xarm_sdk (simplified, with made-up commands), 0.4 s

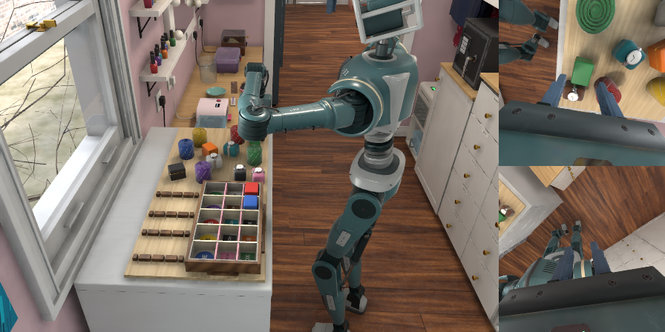R 289 -250 426, 1 0 -100, -1 -100 0, 30. L 390 188 100, 0 -1 -100, 92 39 0, 54. Base. Camera -217 1388 843, 39 -73 -56, -89 -47 0
right.set_servo_cartesian([289.4, -250.1, 425.6, -179.8, -0.4, -0.5])
right.set_gripper_position(235)
left.set_servo_cartesian([390.5, 188.4, 100.2, -179.8, 0.5, 113.0])
left.set_gripper_position(419)
base.move(0.0, 0.0, 0.0)

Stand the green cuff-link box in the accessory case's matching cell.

right.set_servo_cartesian([289.4, -250.2, 425.6, -179.7, -0.4, -0.6])
left.set_servo_cartesian([390.3, 188.8, 70.5, -179.8, 0.5, 113.0])
base.move(-0.1, 0.2, 0.0)
